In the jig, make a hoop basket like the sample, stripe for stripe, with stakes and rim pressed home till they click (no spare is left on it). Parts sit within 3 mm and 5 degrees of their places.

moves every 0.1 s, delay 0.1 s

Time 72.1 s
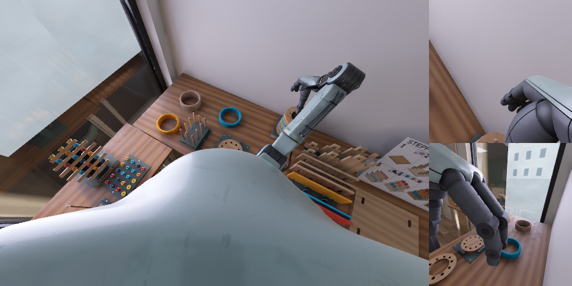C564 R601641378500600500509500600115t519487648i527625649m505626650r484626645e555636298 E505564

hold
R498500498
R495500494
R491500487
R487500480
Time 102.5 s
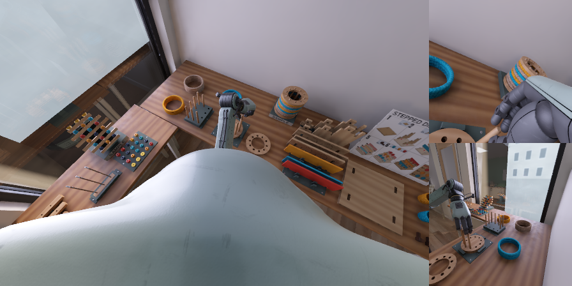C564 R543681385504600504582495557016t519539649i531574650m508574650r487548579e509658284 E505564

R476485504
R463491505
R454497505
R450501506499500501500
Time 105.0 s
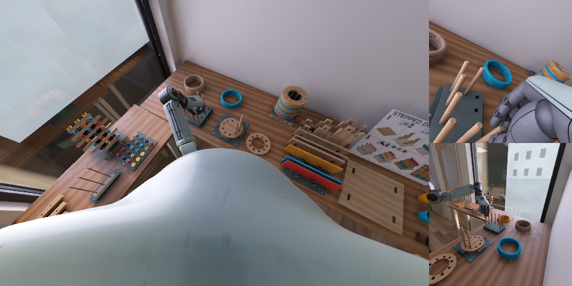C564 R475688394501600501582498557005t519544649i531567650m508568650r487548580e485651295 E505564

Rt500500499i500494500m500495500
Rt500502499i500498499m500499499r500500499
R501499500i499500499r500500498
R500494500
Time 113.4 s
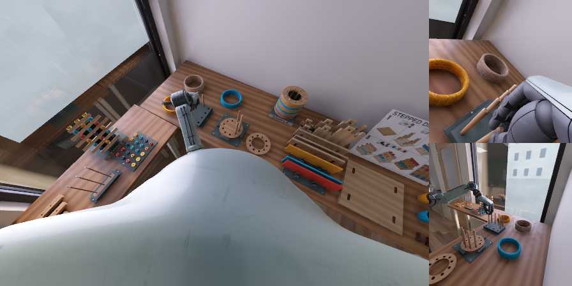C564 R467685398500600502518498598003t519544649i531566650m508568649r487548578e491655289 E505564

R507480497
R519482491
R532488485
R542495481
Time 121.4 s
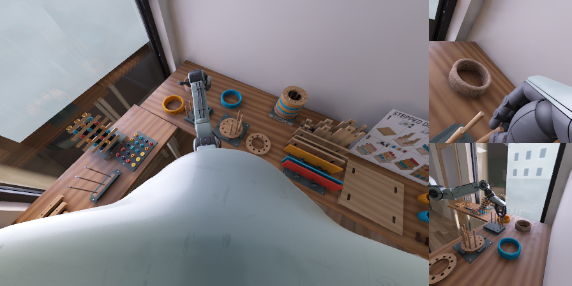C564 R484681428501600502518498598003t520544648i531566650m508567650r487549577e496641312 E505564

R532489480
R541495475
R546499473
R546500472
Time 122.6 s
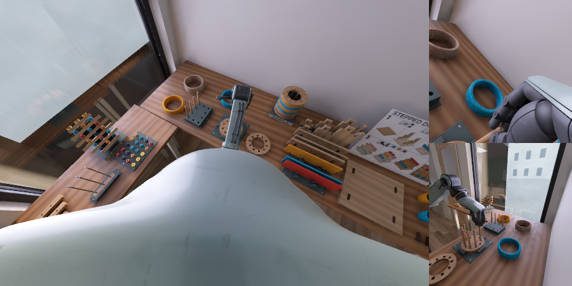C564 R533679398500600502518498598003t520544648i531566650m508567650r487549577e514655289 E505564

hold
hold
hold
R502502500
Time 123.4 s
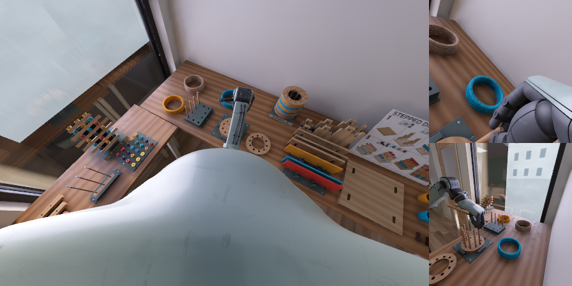C564 R534681398501600501518499598003t520544648i531566650m508567650r487549577e515655288 E505564

R499507499
R498509499501500499500
R497510499501500498500
R498507499
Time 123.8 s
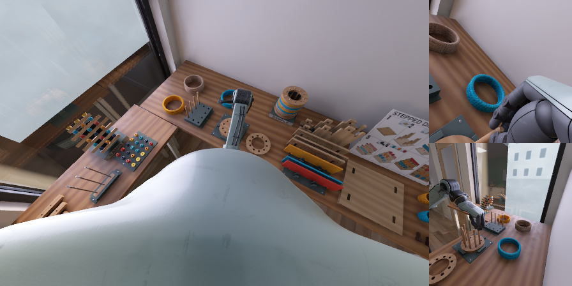C564 R534684398502600502518498598003t520544648i531566650m508567650r487549577e514656286 E505564

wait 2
R500500500
Rt500501500m500499500
Rt500499500i500501500m500501500
hold
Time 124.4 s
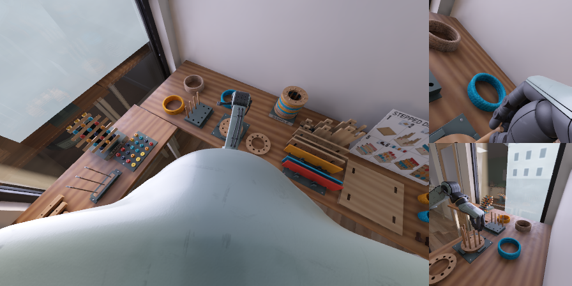C564 R534685398502600502518497598004t519544649i531566650m508567650r487549577e513656286 E505564

Rt500499500i500502500m500502500
Rt500498500
R500499500t500497500i500504500m500504500
Rt500495500i500506500m500506500r500500501
Rt500497500m500505500r500499502
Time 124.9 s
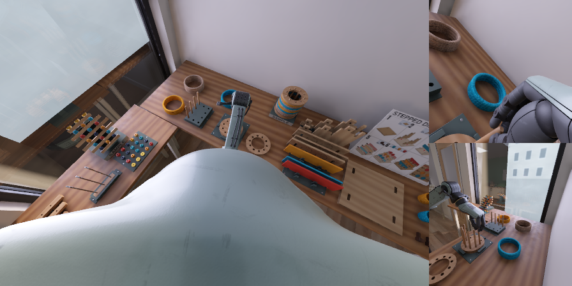C564 R534685398502600502518497598010t519541648i531569650m508570650r487549577e513656286 E505564

hold
hold
R500496500r500500501
R500491500
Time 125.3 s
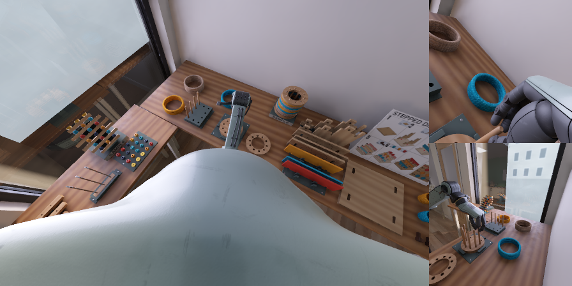C564 R534685398502600502518497598016t519539648i531573650m508574650r487548579e514656286 E505564

R500484500
R498480500
R490482501500498500500
R480486502500496500500
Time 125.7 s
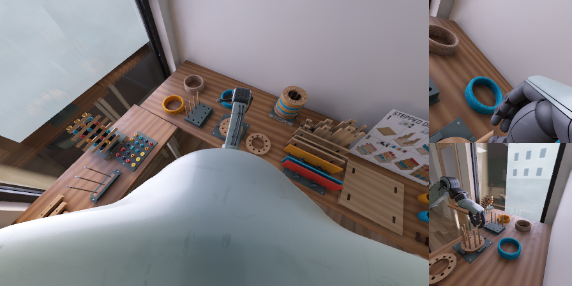C564 R533678398502600503517497598016t519538648i531573650m508574650r487548579e513655289 E505564

R466492503500493500500
R455498504499491500500
R451501504499490500500
R451501504500490501500
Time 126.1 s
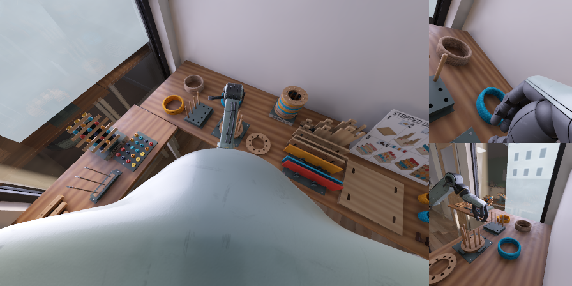C564 R516675399502600502506498600016t519538648i531573650m508574650r487548579e509655290 E505564

R451501504500490501500
R451501504500490501500
R451501504500490501500
R451501504500490501500
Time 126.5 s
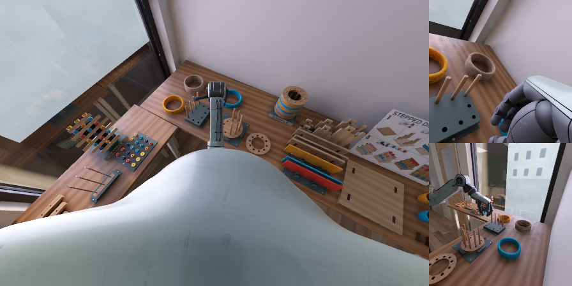C564 R494676401502600502491498600016t519538648i531573650m508574650r487548579e503654292 E505564

R451500504500490501500
R452501504500490501500
R451501504500490501500
R454503504499491501500
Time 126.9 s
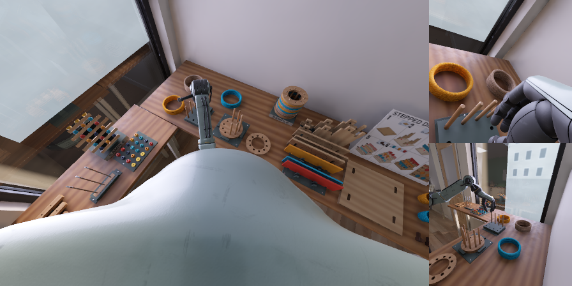C564 R472676402501600502475498597016t519538648i531573650m508574650r487548579e496652295 E505564

R465510503500493501500
R478519502500495501500
R490522501
R499518500t500501500i500499500m500498500
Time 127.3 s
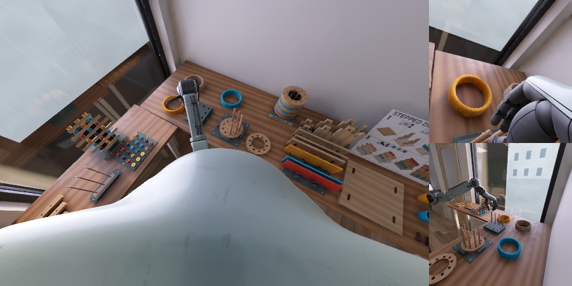C564 R459682404500600501466499594016t519538648i531573650m508574650r487548579e493651296 E505564

R501514499
R501510500r500500499
R501505500t500499500r500500501
Rt500501500i499499500m500499500r500500499
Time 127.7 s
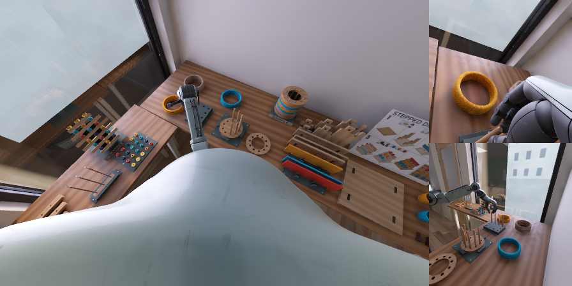C564 R459688404500600501466499594014t519539648i531572650m508572650r487548579e493652295 E505564

R500500500i500499500r500500501
Ri500499500r500500499
Ri500498500m500498500r500500501
Rt500504500i500495500m500495500
Ri500495500m500495500
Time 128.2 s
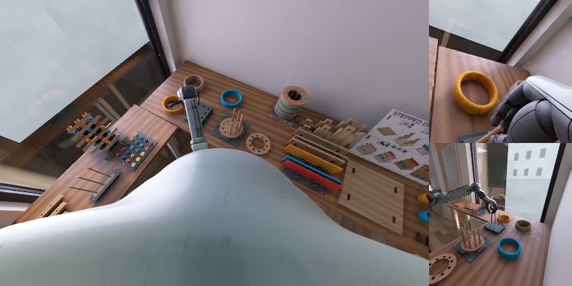C564 R459688404500600501466499594010t520541648i531570650m508570650r487548580e493652295 E505564

Rt500504500i500494500m500494500
Rt500504500i500494500m500494500
Rt500501499i500499499m500499499r500500499
R500499500t500501499r500500498
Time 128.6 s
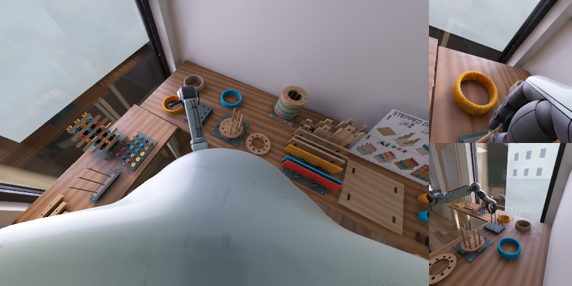C564 R459688404500600501466499594003t519543649i531565651m508564651r487548580e493652295 E505564

R500496500i499501499r500500497
R500490500t500502500
R500483500i499499500
R502479499
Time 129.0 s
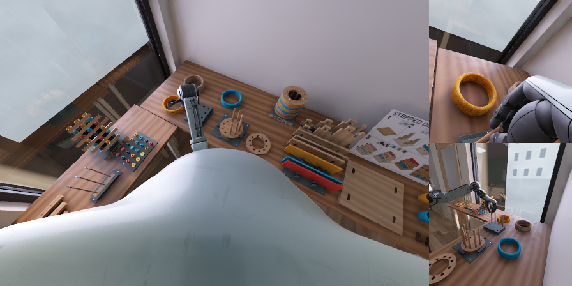C564 R459683404500600502466498594004t519544648i531567650m508566650r487548577e493652296 E505564

R513481494
R526485488500501500500m500499500
R538492482500502500500
R546497479500502500500
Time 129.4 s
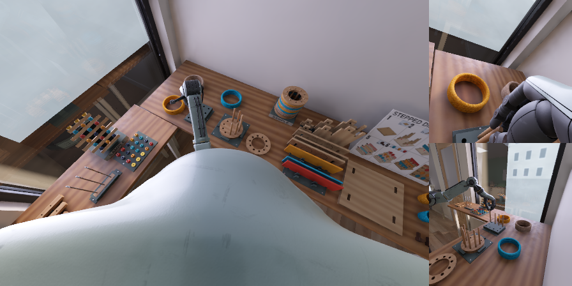C564 R469677399500600502468498595004t519544649i530567650m508566650r487548577e497654292 E505564

R548500477499502500500
R548501477499502500500
R548501478
R548500478499502500500
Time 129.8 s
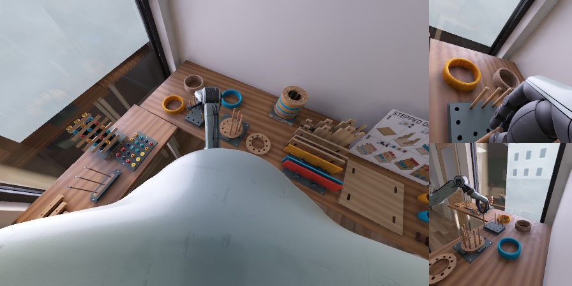C564 R490677389499600502470498595004t519544649i530567650m508566650r487548577e505658283 E505564

R548500478
R548501478500502499500
R547501478499502499500
R543501480499502499500
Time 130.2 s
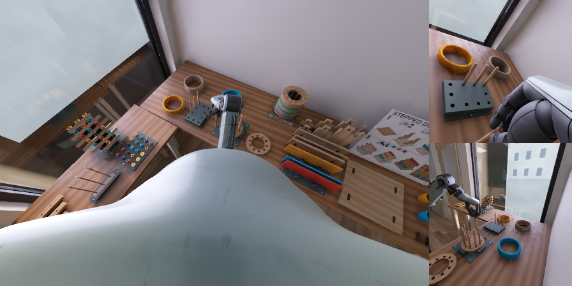C564 R512677379499600502473498596004t519543649i530567650m508566650r487548577e510660276 E505564

R530506487
R516510493
R505507498
R500503500
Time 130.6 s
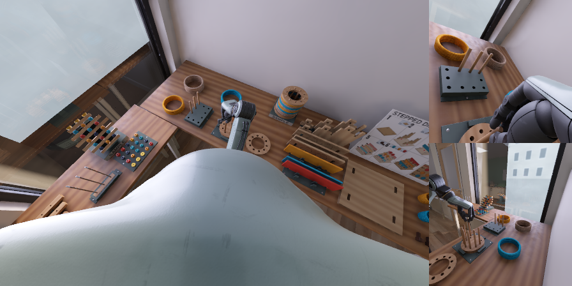C564 R520679375500600502474498597004t519543649i530567650m508566650r487548577e512661272 E505564

hold
hold
R502501498
R502503497
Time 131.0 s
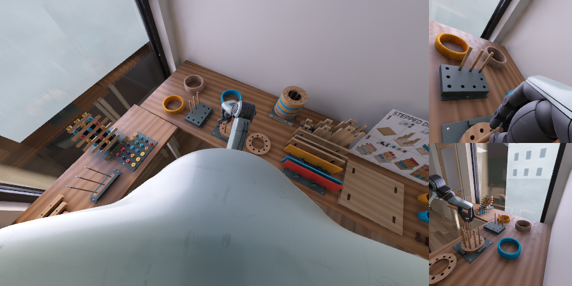C564 R521680375500600502474499597004t519543649i530567650m508566650r487548577e512661272 E505564

R501504497
R501504499
R500505500
R500507501
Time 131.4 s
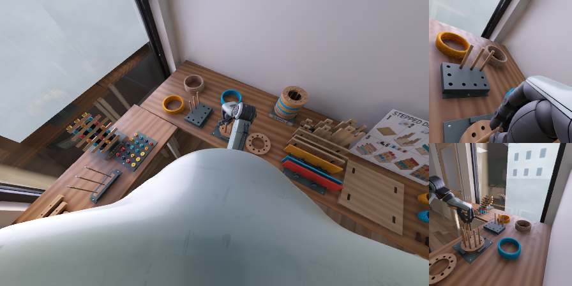C564 R521682374500600501474499597004t519543649i530567650m508566650r487548577e511661271 E505564

R500509502499500500500
R500509502
R500506502499500500500
hold
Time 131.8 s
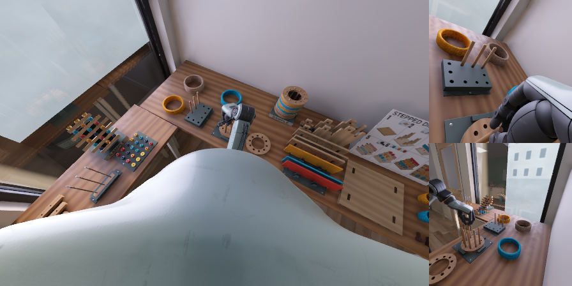C564 R521685375500600500474500597004t519543649i530566650m508566650r487548577e511661271 E505564

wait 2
Rt500501500i500499500
Rt500501500i500499500
Rt500499500i500501500m500501500
hold
Rt500498500i500502500m500502500
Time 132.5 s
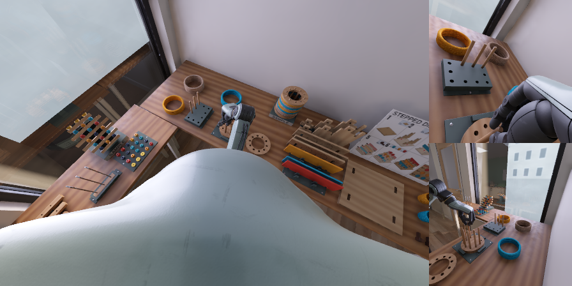C564 R521685375500600500474500597005t519543649i531567650m508566650r487548577e511661271 E505564

Rt500498500i500502500m500502500
R500499500t500495500i500506500m500506500
Rt500496500m500506500r500500501
Rt500498500m500505500r500500502
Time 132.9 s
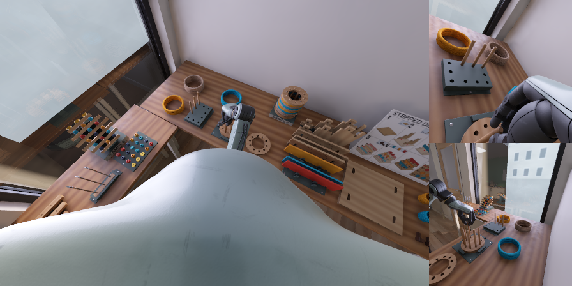C564 R521685375500600500474500597012t519539649i531571650m508570650r487548577e511661271 E505564

hold
R500498500r500500502
R500494500
R500488500
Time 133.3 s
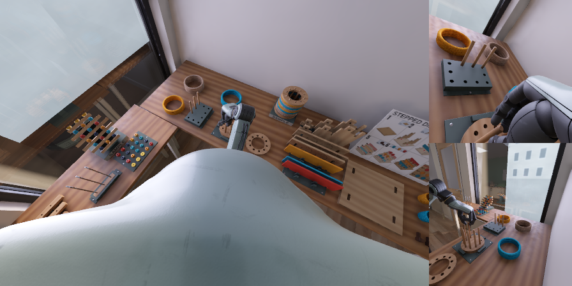C564 R521685375500600500474500597016t519538649i531574650m508574650r487548579e512661271 E505564

R500481500
R494480506
R485484518
R477490530
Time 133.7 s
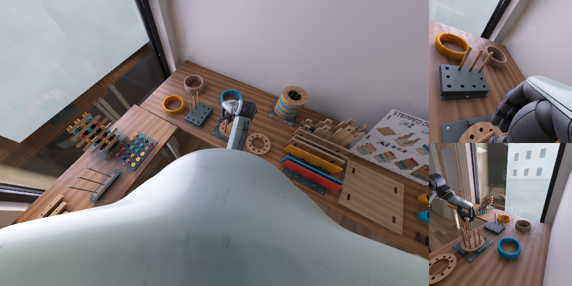C564 R519677377500600500474500597016t519538649i531574650m508574650r487548580e512660278 E505564

R471497538
R467500542
R466501543501500500500
R467501543
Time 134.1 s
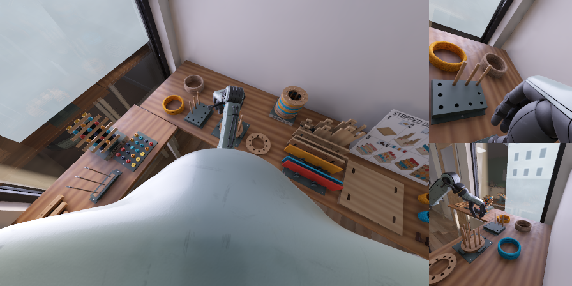C564 R506675394500600499474501597016t519538649i531574650m508574650r487548580e509654291 E505564

R467500542502500500500
R467500542
R467501543
R467501543
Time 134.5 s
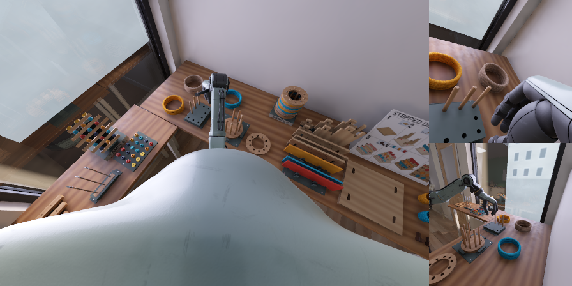C564 R491676413500600500474500597016t519538649i531574650m508574650r487548580e503646306 E505564

R467501543502501501500
R471507537
R479517526502500500500
R489522515
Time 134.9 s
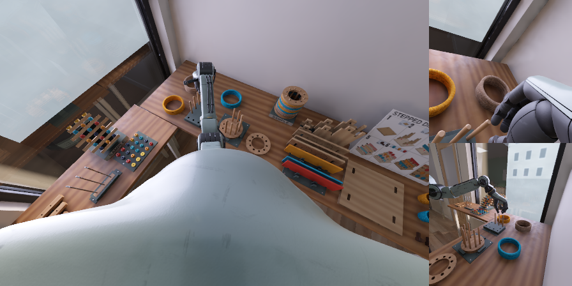C564 R477678430500600500474500597016t519538649i531574650m508574650r487548580e498636318 E505564

R496521506
R501516501t500502500i500499500m500499500
R501513499t500503500i500498500r500500498
R501508499t500502500i500499500r499500500
